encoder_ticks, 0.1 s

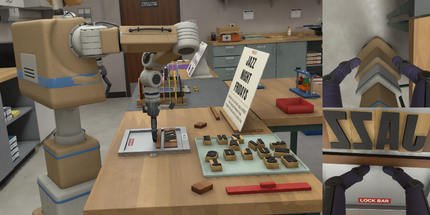R joints 92 34 -118 130 -68 -17 -51, 259 -241 22, 0 0 -100, -60 -80 0, 22, tips 0 -19 146, 0 19 147. L joints 116 46 -121 132 -70 3 -53, 299 299 117, 0 1 -100, 71 -70 0, 56, tips 0 37 146, 0 -36 147. Torso joints 502. Base. Camera -464 -1304 467, 57 79 -25, 80 -59 -6
3095,2439,704,3529,1276,1856,1469,22,0,-19,146,0,19,147,3364,2576,666,3546,1257,2088,1443,56,0,37,146,0,-36,147,502,0,0,2048

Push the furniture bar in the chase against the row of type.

3100,2469,705,3497,1284,1873,1409,22,0,-20,146,0,19,146,3364,2576,666,3546,1257,2087,1443,56,0,36,146,0,-36,147,502,0,0,2048
